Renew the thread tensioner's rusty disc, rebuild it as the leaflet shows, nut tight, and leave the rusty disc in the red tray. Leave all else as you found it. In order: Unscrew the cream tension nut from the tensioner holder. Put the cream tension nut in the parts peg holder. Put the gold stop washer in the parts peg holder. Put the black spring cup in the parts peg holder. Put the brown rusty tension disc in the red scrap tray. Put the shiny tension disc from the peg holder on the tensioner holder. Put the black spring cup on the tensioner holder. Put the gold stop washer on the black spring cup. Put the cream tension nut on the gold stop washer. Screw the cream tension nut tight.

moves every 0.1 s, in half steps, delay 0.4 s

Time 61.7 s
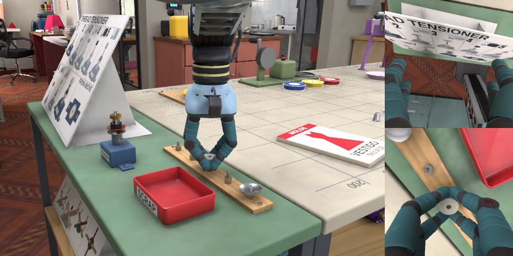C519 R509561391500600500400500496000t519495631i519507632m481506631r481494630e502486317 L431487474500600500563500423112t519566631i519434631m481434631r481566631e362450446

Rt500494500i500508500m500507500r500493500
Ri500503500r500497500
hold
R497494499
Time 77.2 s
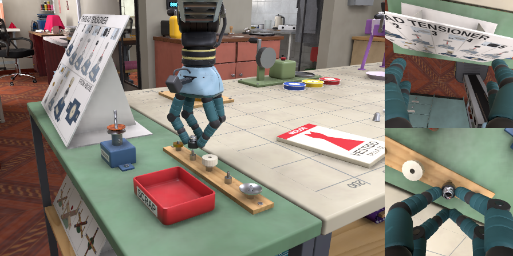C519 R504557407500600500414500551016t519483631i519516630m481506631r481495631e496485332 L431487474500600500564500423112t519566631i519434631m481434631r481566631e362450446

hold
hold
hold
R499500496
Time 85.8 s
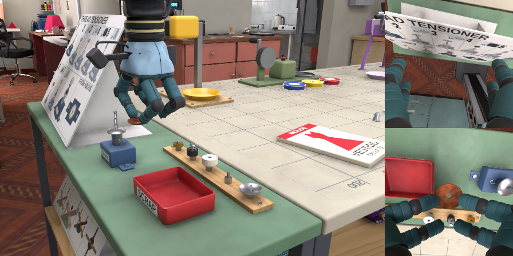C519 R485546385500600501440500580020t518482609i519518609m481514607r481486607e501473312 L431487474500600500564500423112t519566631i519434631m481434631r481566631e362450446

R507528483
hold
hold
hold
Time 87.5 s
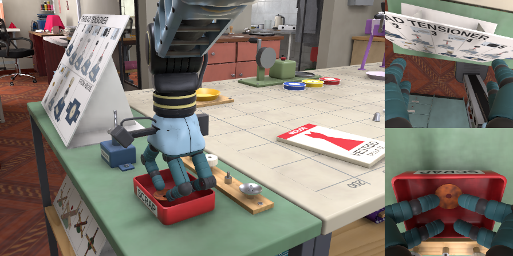C519 R496568368501600500448500585020t518482609i519518609m481514607r481486607e504483298 L431487474500600500563500423112t519566631i519434631m481434631r481566631e362450446

R497500499
R498500501
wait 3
Rt500502499i500496498
Rt500501500i500499499
Rt500499500i500501500m500501500r500499500
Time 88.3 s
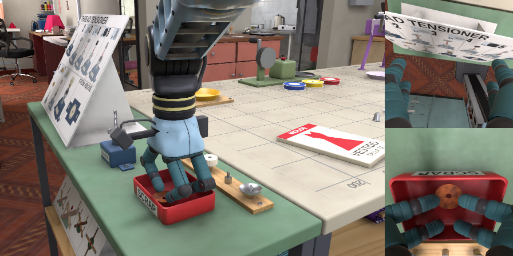C519 R496568369501600500448500585020t518482609i519518609m481514607r481486607e504484298 L431487474500600500563500423112t519566631i519434631m481434631r481566631e362450446

Rt500497500i500504500m500503500r500497500
Rt500494500i500506500m500506500r500494500
Rt500492502i500508502m500511503r500489503
hold
Rt500497502m500507503r500493503
Ri500501501m500504502r500496502
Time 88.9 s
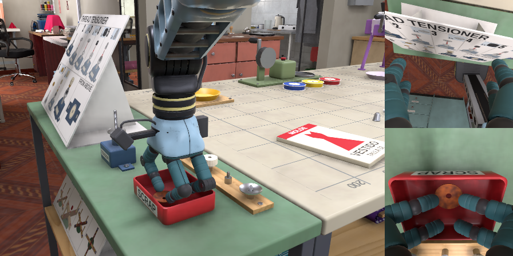C519 R496568369501600500448500585022t518481609i519519609m481515607r481485607e504484298 L431487474500600500563500423112t519566631i519434631m481434631r481566631e362450446

hold
hold
hold
R497496499
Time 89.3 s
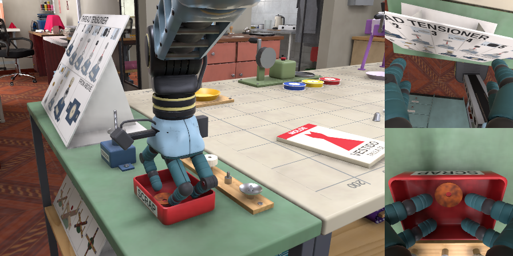C519 R496568369501600500448500585036t518474611i519526610m481524610r481476610e504484298 L431487474500600500563500423112t519566631i519434631m481434631r481566631e362450446

hold
R499492498
R499482498
R499470498500498500500e497482499
R499452498500492500500
R502440499500484500500
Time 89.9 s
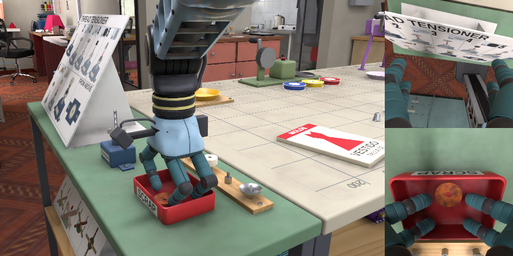C519 R496568369501600500448500585037t518473611i519526611m481526611r481474611e504483298 L431487474500600500564500423112t519566631i519434631m481434631r481566631e362450446

R517442501500476500500
R540456502498470501500
R573474506498468501500
R602488509498468501500
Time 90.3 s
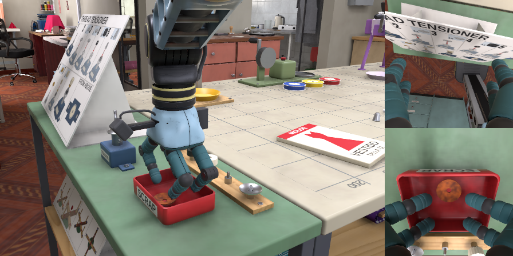C519 R496564369501600500447500585037t518473611i519526611m481526611r481474611e503481297 L431487474500600500563500423112t519566631i519434631m481434631r481566631e362450446

R619496510500468500500
R623502509500468500500e502510527
R603512507501466497500
R577526505501468497500
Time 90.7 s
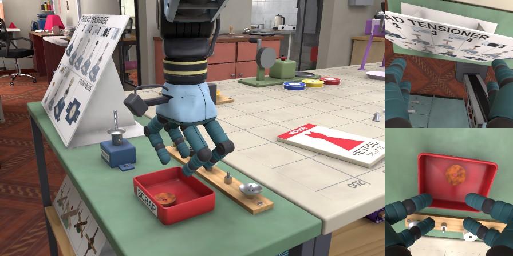C519 R501556369500600500435500576037t518473611i519526611m481526611r481474611e503479296 L431487474500600500564500423112t519566631i519434631m481434631r481566631e362450446

R545544502501474497500
R521554502501480497500
R506548498
R502532499
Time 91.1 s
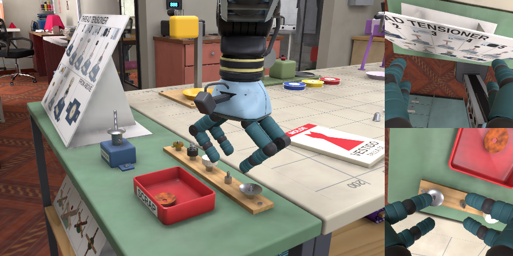C519 R520556371499600500422499562037t518473611i519526611m481526611r481474611e503481299 L431487474500600500563500423112t519566631i519434631m481434631r481566631e362450446

hold
R497506499
hold
hold
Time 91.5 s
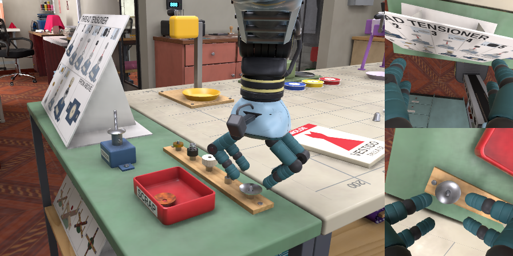C519 R526564372499600500414500552037t518473611i519526611m481526611r481474611e504485302 L431487474500600500563500423112t519566631i519434631m481434631r481566631e362450446

hold
Rt500504498i500496498m500496498r500504498
Rt500510498i500490498m500490498r500510498
hold
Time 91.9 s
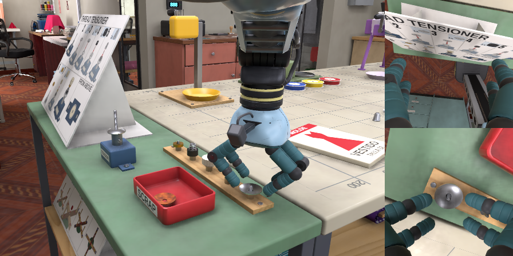C519 R526566372500600500414500551037t518473611i519526611m481526611r481474611e504486302 L431487474500600500563500423112t519566631i519434631m481434631r481566631e362450446

Rt500501499i500498499m500498499r500502499
Rt500503498i500495497m500496497r500504497
Rt500503498i500495497m500496497r500504497
Ri500495498m500495498r500505498
R499492498
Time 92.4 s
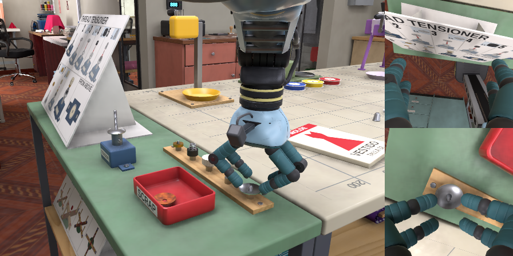C519 R526566372500600500414500551023t518481609i519520609m481519609r481481609e504486302 L431487474500600500564500423112t519566631i519434631m481434631r481566631e362450446

R499484498
R499464498
R496450501
R483442507
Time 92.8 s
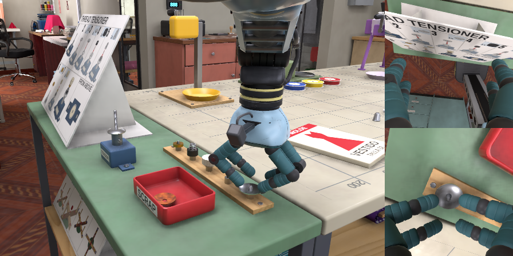C519 R526566372500600500414500551022t518481608i519519608m481515607r481485607e504486302 L431487474500600500564500423112t519566631i519434631m481434631r481566631e362450446

R468442519e496472508
R444450535e495470525
R422454552
R404460562
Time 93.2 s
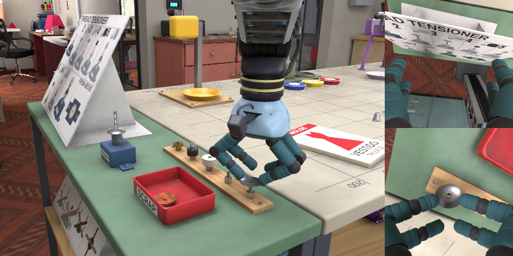C519 R526561372500600500414500551021t518482609i519519609m481514607r481486607e504484301 L431487474500600500563500423112t519566631i519434631m481434631r481566631e362450446

R394460568
R392460570
R390460571e483476571
R390462571e478474574
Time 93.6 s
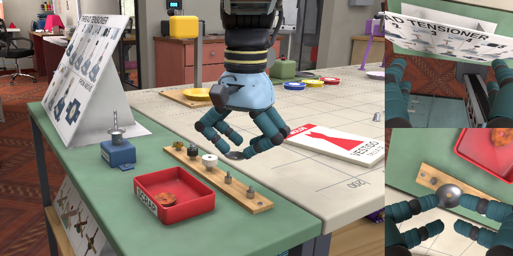C519 R519553377501600500414500551021t518482609i519519609m481514606r481486607e503480303 L431487474500600500563500423112t519566631i519434631m481434631r481566631e362450446

R388464571e472476583
R388470571e467480582
R388478569
R394486568
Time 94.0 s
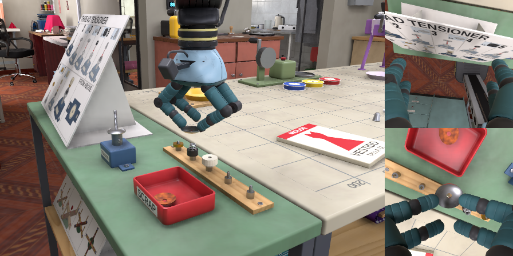C519 R502547388501600500414501551021t518482609i519519609m481514606r481486607e501476313 L431487474500600500563500423112t519566631i519434631m481434631r481566631e362450446

R402492561
R425506547
R447516532
R471520515
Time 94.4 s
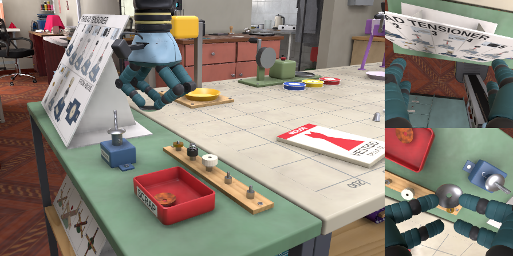C519 R484542400501600500414501551021t518482609i519519609m481514606r481486607e496472326 L431487474500600500563500423112t519566631i519434631m481434631r481566631e362450446

R487516504
R496510499
hold
hold
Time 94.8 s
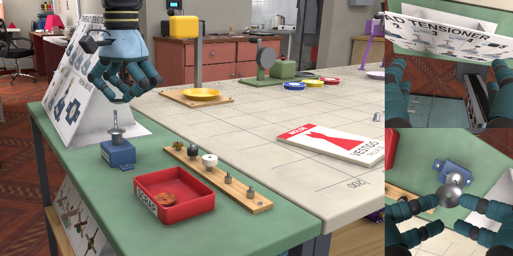C519 R470542409501600499414501551021t518482609i519519609m481514606r481486607e491473337 L431487474500600500563500423112t519566631i519434631m481434631r481566631e362450446

hold
R501504496
R501506496
R501510496
